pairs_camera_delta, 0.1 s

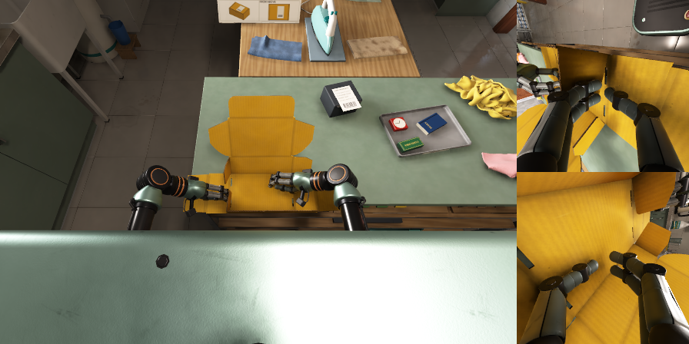R 62 46 804, -75 11 65, -61 -49 -63, 16, tips 0 -15 144, 12 17 147, -12 18 147. L -121 85 779, 70 26 67, -72 26 64, 4, tips 0 11 145, 12 -10 147, -12 -10 147. Base. Head 0 66. Camera 1628, 0 -41 -91

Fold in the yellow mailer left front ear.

R: position x=+4 y=+9 z=+13 rotation rx=-0.8 ry=+0.3 rz=-0.3 grip=+42 thumb thumb_x=+0 thumb_y=-41 thumb_z=+4 index index_x=+0 index_y=+0 index_z=+0 middle middle_x=+0 middle_y=+0 middle_z=+0 | L: position x=+0 y=+0 z=+1 rotation rx=-0.1 ry=-0.1 rz=+0.0 grip=+1 thumb thumb_x=+0 thumb_y=+0 thumb_z=+0 index index_x=+0 index_y=-1 index_z=+0 middle middle_x=+0 middle_y=+0 middle_z=+0 | base forward=+0 left=+0 turn_left=+0.0 | head pan=+0.2 tilt=+0.0
